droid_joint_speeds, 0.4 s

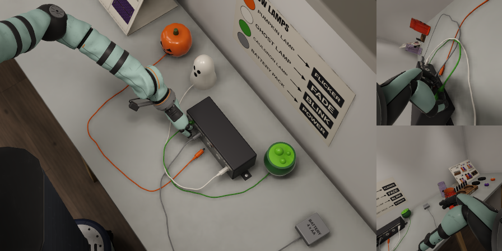R joints -20 35 15 130 85 -54 61, 361 -286 265, 32 85 -43, 93 -38 -4, 81, tips 13 -10 103, 18 89 104, 3 90 105. L joints 37 50 -63 76 74 -23 -32, 520 260 33, 34 16 -93, -50 87 -3, 1, tips 15 -29 90, 17 -48 93, 6 -38 52. Torso joints 371. Base. Camera 465 -463 1641, 3 41 -91, 100 -10 -1

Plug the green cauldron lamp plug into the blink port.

[0.00, 0.00, 0.00, 0.00, 0.00, 0.00, 0.00, 0.00, 0.000, 0.000, 0.000, 0.000, 0.000, 0.000, 0.000, 0.000, 0.000, -0.04, 0.02, 0.05, 0.09, -0.14, -0.05, 0.14, 0.93, -0.001, 0.019, 0.005, -0.003, -0.019, 0.004, 0.000, 0.000, 0.000, 0.000, -0.001, 0.000, -0.001]
